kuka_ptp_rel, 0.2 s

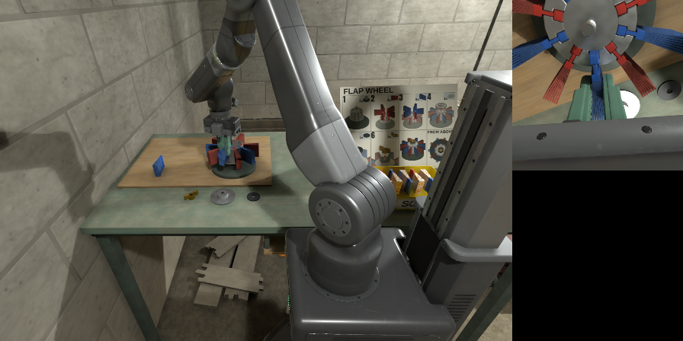R joints 47 42 83 0 55 61, 361 -424 108, 0 0 -100, -95 31 0, 11. Torso joints 466. Base. Camera 214 399 558, 4 -84 -54, -100 -3 -3

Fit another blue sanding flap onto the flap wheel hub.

PTP_REL {A1 -0.09, A2 0.85, A3 0.48, A4 -0.01, A5 -1.34, A6 0.10}
GRIP(0.0)
